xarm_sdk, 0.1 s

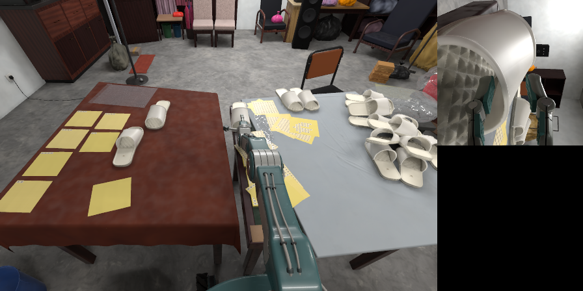R 886 -68 785, 98 -9 -15, 15 -2 99, 31. Base. Head -6 46. Camera 23 146 1484, 69 -7 -72, -10 -99 0
arm.set_servo_cartesian([886.4, -68.5, 785.0, 98.9, -0.5, 84.6])
arm.set_gripper_position(375)
base.move(0.0, 0.0, 0.0)
head.move(-5.7, 45.7)

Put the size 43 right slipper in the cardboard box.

arm.set_servo_cartesian([890.6, -69.4, 784.6, 98.8, -0.5, 84.6])
base.move(-0.1, 0.0, 0.0)
